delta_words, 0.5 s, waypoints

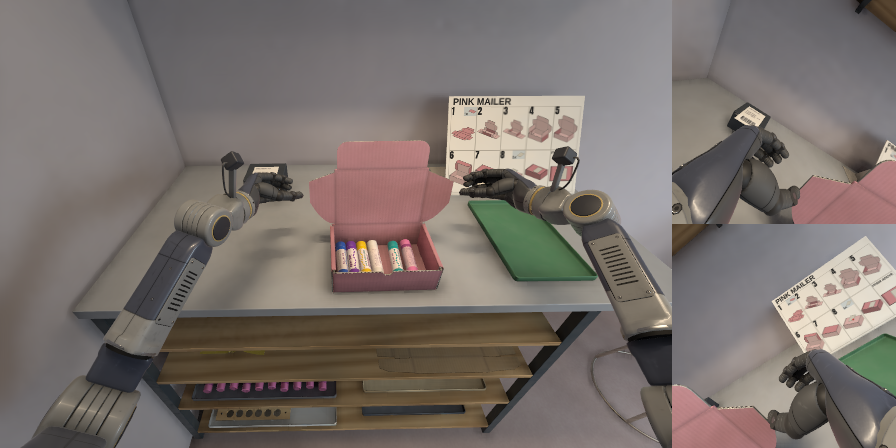R 305 364 597, -84 34 42, 44 1 90, 42, tips 15 18 125, 20 75 125, 4 75 126, -12 75 122, -28 77 109. L -100 364 583, 81 35 47, 50 0 -86, 41, tips 15 -19 124, 21 -75 125, 4 -75 125, -12 -76 122, -27 -78 109. Base. Head -1 38. Camera 1384, 0 62 78, 100 0 0

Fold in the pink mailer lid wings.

R left 52 down 3 near 1 ccw 16 open 1t500500500m500499500r500500500l500500500 L right 53 down 3 away 5 cw 16 tipright 1 open 1t500500500l500500500
